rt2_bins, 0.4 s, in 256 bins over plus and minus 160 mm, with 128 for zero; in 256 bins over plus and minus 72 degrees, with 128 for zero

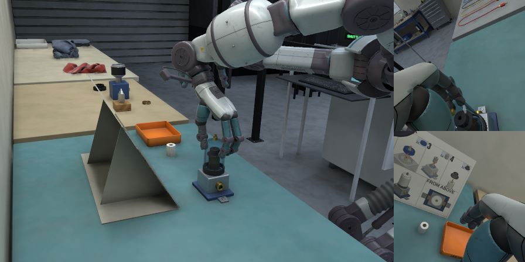R 748 -146 1031, 0 0 -100, 100 0 0, 119, tips 21 -14 152, 30 130 154, 6 130 155. L 773 184 931, 1 0 -100, 65 -76 0, 47, tips 23 -24 153, 34 -92 155, 9 -91 154. Camera 966 1044 1293, -15 -93 -34, -99 15 4

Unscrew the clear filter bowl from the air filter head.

0 128 128 128 128 128 128 0 128 128 128 128 128 128 128 128 128 129 129 128 128 128 95 149 128 148 132 129 119 130 128 119 130
